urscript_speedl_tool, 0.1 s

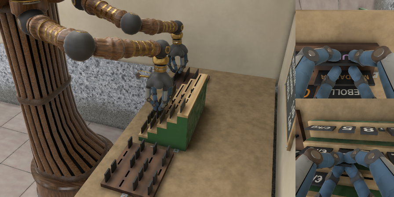R 43 754 1195, -4 99 -17, 91 10 39, 7, tips 0 -14 177, 13 -1 177, -1 13 177, -13 1 177. L 187 819 1752, 6 100 -3, -40 5 91, 28, tips 0 24 179, 24 0 179, 0 -24 179, -24 0 179. Base. Camera 880, -1 51 86, 100 1 0

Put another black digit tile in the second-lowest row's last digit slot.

speedl(in_tool([0.004, 0.009, 0.021, 0.00, 0.00, 0.00]), a=5) # right
rq_move(255) # right
set_thumb([-0.010, 0.000, 0.000]) # right
set_index([0.011, 0.011, 0.001]) # right
set_middle([0.000, 0.000, 0.000]) # right
set_ring([0.000, 0.000, 0.000]) # right
speedl(in_tool([0.000, 0.000, 0.000, 0.00, 0.00, 0.00]), a=5) # left
rq_move(218) # left
set_thumb([0.000, 0.000, 0.000]) # left
set_index([0.000, 0.000, 0.000]) # left
set_middle([0.000, 0.000, 0.000]) # left
set_ring([0.000, 0.000, 0.000]) # left
set_base([0.000, 0.000, 0.00])
